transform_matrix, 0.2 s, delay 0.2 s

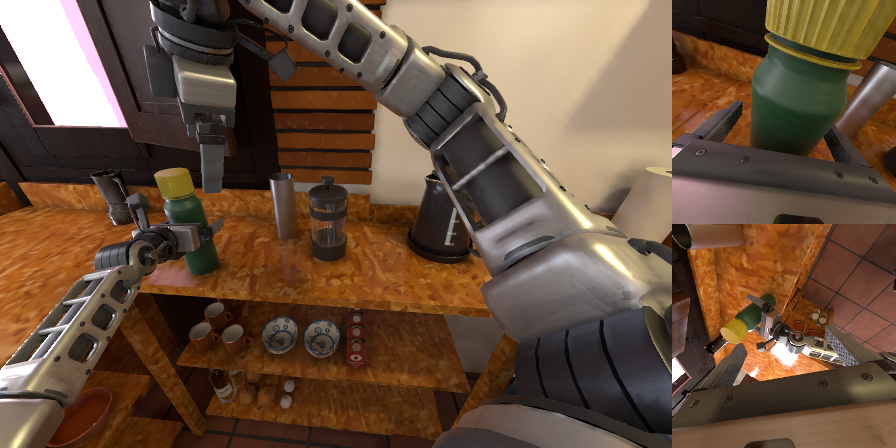R 475 -130 335, 42 9 -90, -90 16 -41, 110. L 720 -116 120, 78 -58 -24, -60 -80 0, 110. Camera 109 -58 415, 66 -55 -50, -64 -77 0
right matrix: -0.108 -0.899 0.424 0.475 -0.983 0.161 0.093 -0.130 -0.152 -0.406 -0.901 0.335; gripper: 0.110
left matrix: 0.193 -0.597 0.779 0.720 -0.145 -0.802 -0.579 -0.116 0.970 -0.001 -0.242 0.120; gripper: 0.110

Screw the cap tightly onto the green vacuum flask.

right matrix: -0.109 -0.899 0.425 0.475 -0.982 0.163 0.093 -0.130 -0.153 -0.407 -0.900 0.335
left matrix: 0.196 -0.597 0.778 0.712 -0.145 -0.802 -0.579 -0.111 0.970 0.001 -0.243 0.122
